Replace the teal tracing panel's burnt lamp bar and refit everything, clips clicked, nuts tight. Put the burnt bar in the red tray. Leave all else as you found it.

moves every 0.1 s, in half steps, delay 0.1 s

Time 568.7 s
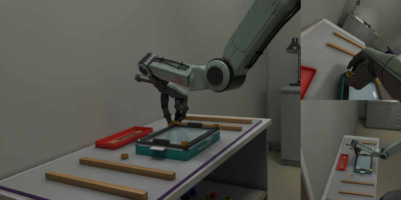C509 R520572590500600499574500567028t519532648i531580650m507580649r487550571e554524503

R499494496503424501500r500499506
R499498496501424502500r500498505
R499502498500426500500r500499504
R499504498500428500500
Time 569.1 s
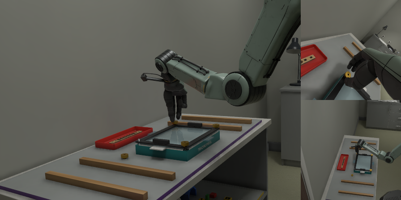C509 R521570590500600500526500597031t519531648i531581650m508582650r487549578e566534493

R499504498501430502500r500500501
R499504498501432502500
R499504498501434502500
R500502500499434503500
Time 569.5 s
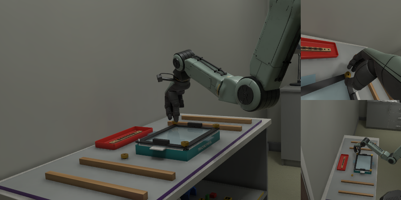C509 R521570590501600500473500596031t519531648i531581650m508582649r487549579e574537490

R500504500498434501500
R498504501499434503500
R497504499499434503500
R499502498498432501500
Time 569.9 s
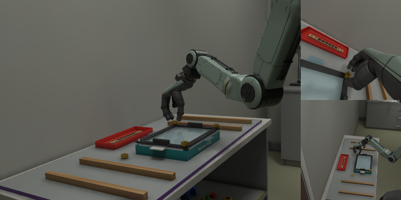C509 R521570590500600501429500571031t519531648i531581650m508582649r487549579e578537494

R500502500498430501500
R500502500498426501500
R500502500498424501500
R498502501498424501500
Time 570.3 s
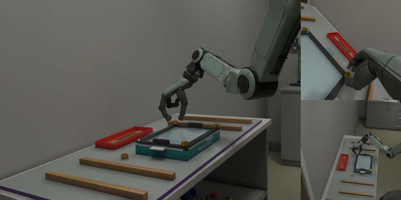C509 R521571590501600501403500523031t519531648i531581650m508582649r487549579e578532504

R497502499498424501500
R499506498497428499500
R499508498497438499500
R497510499497444499500
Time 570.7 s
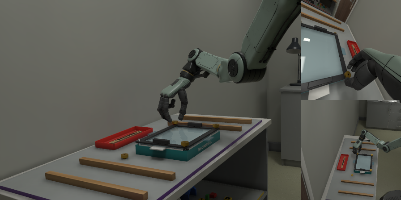C509 R521572590500600501405500468031t519531648i531581650m508582649r487549579e575520520

R497510499497454499500
R497508499498466501500
R499506496500472500500
R499504496502474499500
